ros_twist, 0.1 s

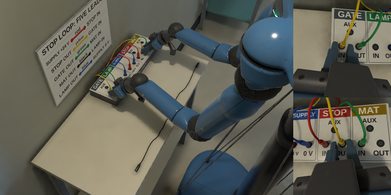R 640 -260 74, 68 10 -73, 14 -99 0, 21. L 639 60 74, 67 -9 -74, -13 -99 0, 21. Base. Camera 99 776 1156, 28 -55 -79, -89 -46 1

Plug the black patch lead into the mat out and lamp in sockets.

right_twist: {linear: {x: -0.138, y: -0.017, z: 0.082}, angular: {x: -0.83, y: -0.06, z: 0.17}}
right_gripper: {position: 0.021}
left_twist: {linear: {x: -0.135, y: 0.069, z: 0.083}, angular: {x: 0.81, y: -0.02, z: -0.26}}
left_gripper: {position: 0.021}
cmd_vel: {linear: {x: 0.000, y: 0.000}, angular: {z: 0.00}}
